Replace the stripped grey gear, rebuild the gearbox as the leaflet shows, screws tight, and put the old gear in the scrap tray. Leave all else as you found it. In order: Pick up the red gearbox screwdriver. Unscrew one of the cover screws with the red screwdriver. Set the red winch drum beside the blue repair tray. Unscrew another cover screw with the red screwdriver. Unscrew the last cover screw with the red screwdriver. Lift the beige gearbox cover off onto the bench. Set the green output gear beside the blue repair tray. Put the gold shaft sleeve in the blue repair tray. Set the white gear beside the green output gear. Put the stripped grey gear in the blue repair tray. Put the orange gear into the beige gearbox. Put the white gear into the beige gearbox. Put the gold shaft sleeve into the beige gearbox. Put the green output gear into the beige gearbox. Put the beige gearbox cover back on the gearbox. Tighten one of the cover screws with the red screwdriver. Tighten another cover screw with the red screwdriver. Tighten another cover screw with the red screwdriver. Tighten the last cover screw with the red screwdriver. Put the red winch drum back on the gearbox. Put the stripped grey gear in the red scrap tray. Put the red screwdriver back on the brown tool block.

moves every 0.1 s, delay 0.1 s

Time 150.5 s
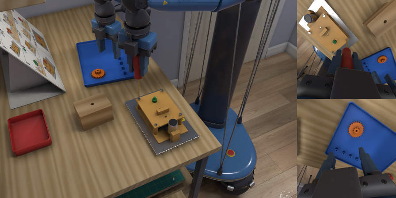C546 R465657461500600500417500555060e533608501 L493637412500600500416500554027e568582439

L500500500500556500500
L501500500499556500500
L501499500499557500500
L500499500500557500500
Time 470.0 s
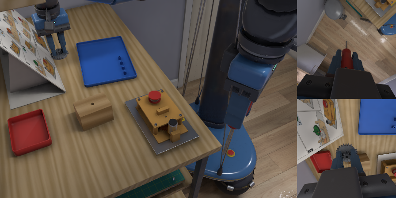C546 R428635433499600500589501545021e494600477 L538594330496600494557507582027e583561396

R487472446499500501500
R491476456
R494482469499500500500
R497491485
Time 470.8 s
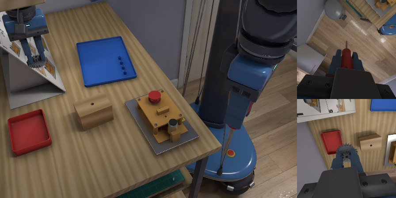C546 R423623409498600498589502545021e482587459 L538594330496600494557507582027e583561395

R500503500 L500502500
R500508500e500507500 L500507500e500508500
R501513501e499515499 L500513500e500515500
R501517501e499519499 L500517500e500520500
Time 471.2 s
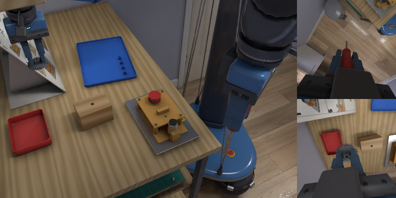C546 R423626409498600498589502545021e482588459 L538596330496600495557507582027e583563396

R500521500e500520500 L500520500e500521500
R500525500e500521500 L500525500e501523501
R500525500e500521500 L500525500e501523501
R500521501e500520500 L500521500e500521500
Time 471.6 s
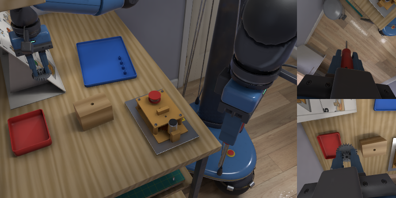C546 R423636409498600498589502545021e482598459 L538607330496600495557507582027e583572396

R501519501e500519500 L501519501e500520500
R501518501e500518500 L501517501e500519500
R500517500e499518499 L500516500e500518500
R500518500e499519499 L500518500e500519500
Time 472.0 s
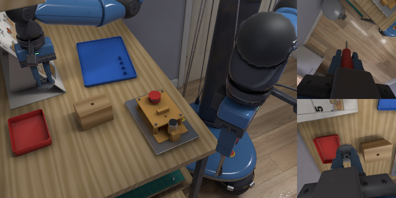C546 R423645409498600498589502545021e482607460 L538615330496600494557507582027e583581396

R500520500e500520500 L500520500e500521500
R500520500e500520500 L500520500e500521500
R500520501e500520500 L500520501e500521500
R501519501e500520500 L500519501e500521500
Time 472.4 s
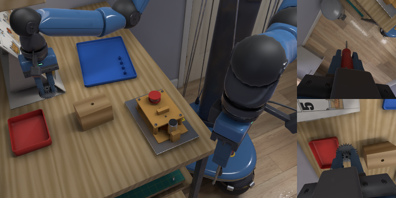C546 R422654409498600498589502545021e482616460 L538625330496600494557507582027e583590396

R501519501e500520499 L501518501e500520500
R500518500e499519499 L501518500e500520500
R500519500e499519499 L500520500e500520500
R500519500e500519500 L500519500e500520500
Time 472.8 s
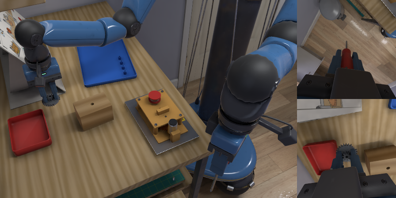C546 R422663409498600498589502545021e482625460 L538634330496600494557507582027e583599396

R500519500e500519500 L500518500e500520500
R500518501e499519499 L500518500e500520500
R501515501e499519499 L500515501e500519499
R501510500e499515499 L500509501e499514499
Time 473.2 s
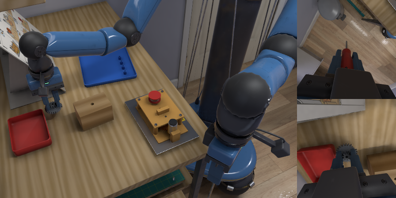C546 R423672409498600498589502545021e482633460 L538642330496600495557507582027e583608396

R500504500e499507499 L500504500e500507499
hold
hold
L501500501
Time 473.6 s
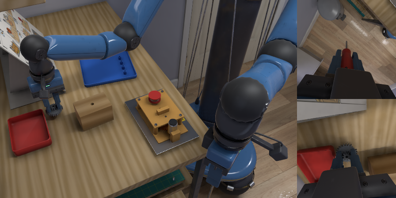C546 R422673409498600498589502545021e482638459 L538644330496600494557507582027e583612395

hold
hold
R496494494501500499500
R489486486
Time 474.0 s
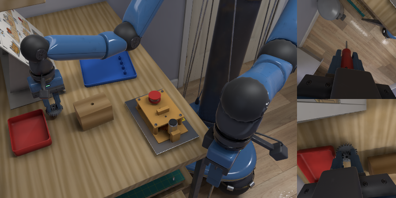C546 R422673409499600499589502545021e482638459 L538644330496600494557507582027e583612396

R482485480501500499500
R477491477501500499500
R475496477
R475498478
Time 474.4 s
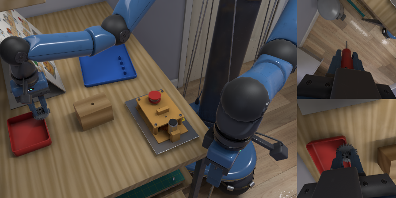C546 R414668399501600501589499545021e474626451 L538644330496600494557507582027e583612396

R483499485
hold
hold
hold
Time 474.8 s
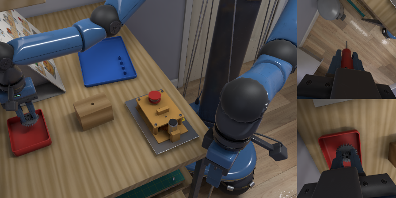C546 R408668394500600500589500545021e468615446 L538644330496600495557507582027e583612396

hold
hold
R499515500
R499528501
R500523501
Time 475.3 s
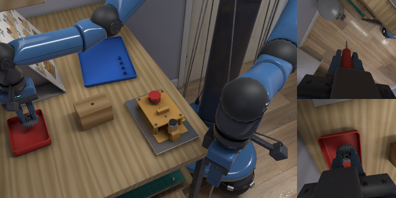C546 R408671394500600500589500545021e468615446 L538644330496600494557507582027e583612396

R500512500
R500505500
hold
hold
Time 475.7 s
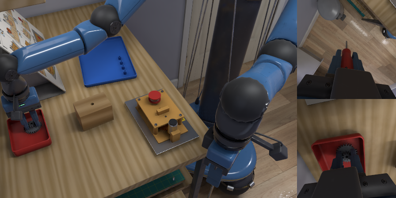C546 R408678394500600500589500545021e468615446 L538644330496600494557507582027e583612395

hold
R500500501500500500521
hold
hold
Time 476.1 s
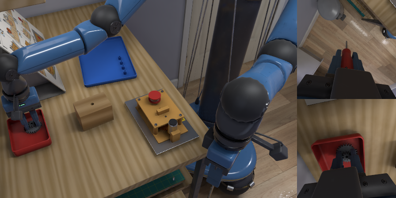C546 R408678394500600500589500545021e468615447 L538644330496600495557507582027e583612396

hold
hold
hold
R500497500
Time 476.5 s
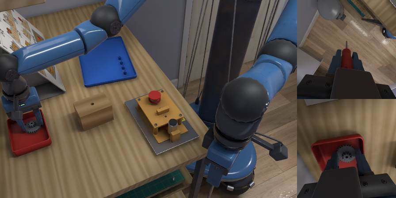C546 R408678394500600500589500545042e468615447 L538644330496600495557507582027e583612396

R500487500
R501477501500499500500
R506477505500494500500
R513483511500488500500
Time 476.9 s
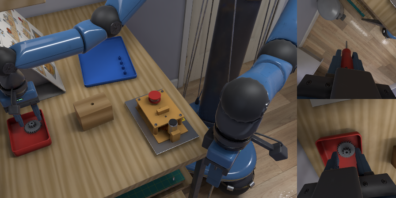C546 R408671395500600500589500547042e468616447 L538644330496600495557507582027e583612396

R524494520500478500500
R531503528500469500500
R531508528498463504500
R528509526496460507500
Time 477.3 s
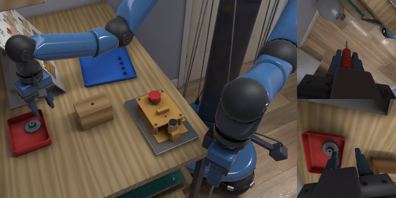C546 R419669404498600499565502576042e476630454 L538644330496600495557507582027e583612395

R530508527497457509500
R532507529498455511500
R535507531500455510500
R535507532503457509500
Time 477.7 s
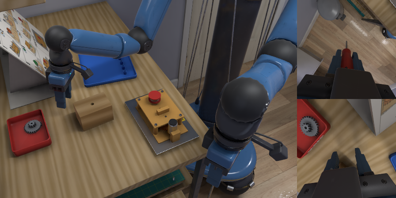C546 R432672416487599489503512599042e493647468 L538644330496600495557507582027e583612395

R529507527503466507500
R522505519503476505500
R512503510502487502500
hold
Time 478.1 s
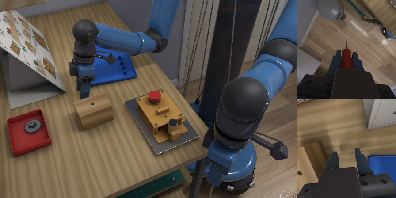C546 R444675427483597486457506590042e507655480 L538644330496600494557507582027e583612396

hold
hold
B500499499
B500498490
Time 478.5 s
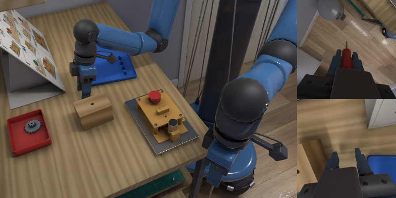C546 R444675427483598486457506590042e507655481 L538644330496600495557507582027e583612396

B500495473
B500492456
B499490446
B499490443
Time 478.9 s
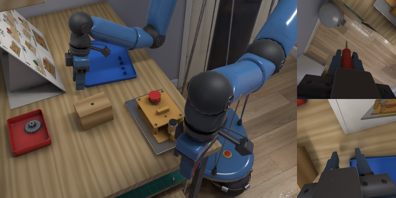C546 R435675442482598488466505594042e504655488 L519644336495600495565507576027e573612397

B499491448
B500493461
B500496478
hold
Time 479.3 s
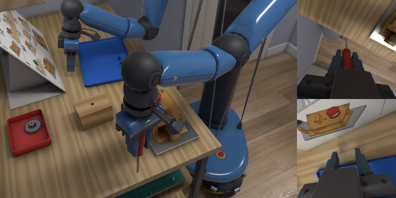C546 R425675466481598490479506598042e500655502 L493644350496600495575507566027e554612401

hold
hold
hold
hold
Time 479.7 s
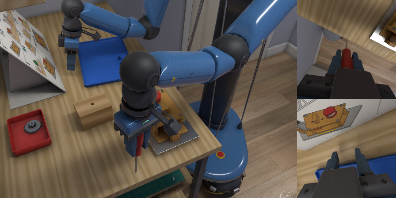C546 R425675466480598490480506598042e500655503 L493644349495600496575507566027e553612402

L488495513500491502500
L476491525500480503500
L466487536501472504500
L460484544502468505500
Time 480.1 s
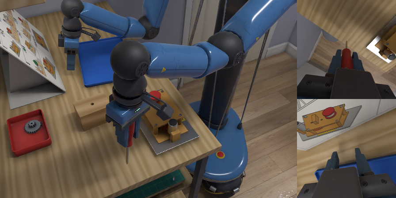C546 R425675466480598490480506598042e500655503 L486642357493600494559509580027e550612405

L459485550503466504500
L461486552504464503500
L465485552505464502500
L467485553506464500500
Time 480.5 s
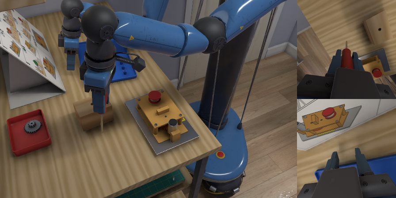C546 R425675466481598490480506598042e500655503 L468635379491599494510506599027e540607415

L471486553506464498500
L477488550505467497500
L487498537503476496500
L497508522502486495500
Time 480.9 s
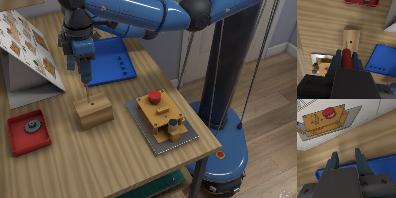C546 R425675466481598490480506598042e500655503 L456630401496600498460500592027e531597426

L501511510502493497500
L501509502
L501505499
hold
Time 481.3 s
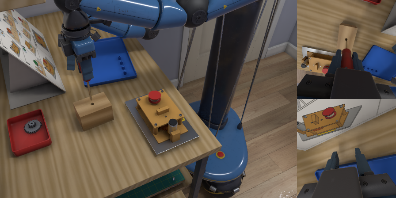C546 R425675466481598490480506598042e500655503 L456634405500600500451500587027e530595428

hold
hold
hold
L501504500
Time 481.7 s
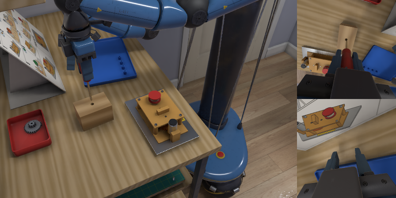C546 R425675466481598490480506598042e500655503 L456634405500600500452500587027e530596428

L501508500
L500511500
L500511500
L500507500
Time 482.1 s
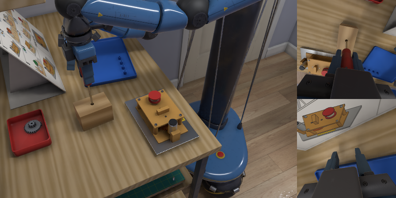C546 R425675466481598490480506598042e500655503 L456639405500600500452500587027e530597428

hold
hold
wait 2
L501511500
L501523500
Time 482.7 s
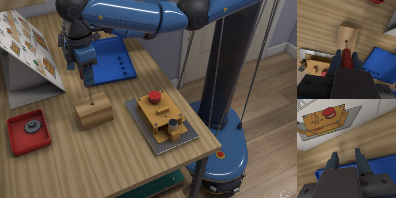C546 R425675466481598490480506598042e500655503 L456640405500600500452500588027e530598429

L500527500
L500523500
L500518500
L500512501
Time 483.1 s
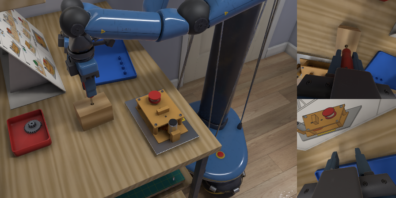C546 R425675466481598490480506598042e500655503 L456651405500600500452500588027e532601429

L500505501
hold
hold
L500501500500501500529
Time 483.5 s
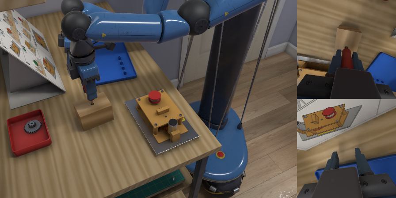C546 R425675466480598490480506598042e500655503 L456654405500600500452500587027e532602429

hold
hold
hold
hold
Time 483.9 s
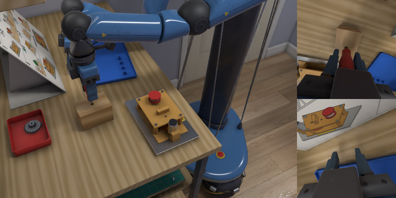C546 R425675466481598490480506598042e500655503 L456654405500600500452500588045e532602429

hold
L501494500
L501482500
L500470500
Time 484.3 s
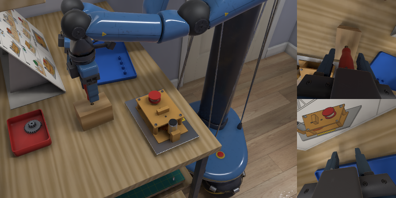C546 R425675466481598490480506598042e500655503 L456652405500600500452500588056e532602429

L500463500
L500462500
L500463500
L496462499499500504500
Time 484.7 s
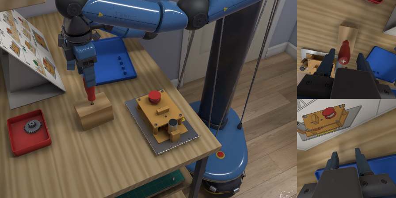C546 R425675466481598490480506598042e500655503 L456636405500600500452500588056e530598428

L488458496496500512500
L486458496495500516500
L489464497495500516500
L494475498496500512500
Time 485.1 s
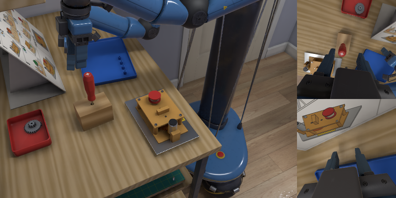C546 R425675466481598490480506598042e500655503 L451618403481598494453496588056e530596428

L498489499
L499499500500500501500
hold
hold
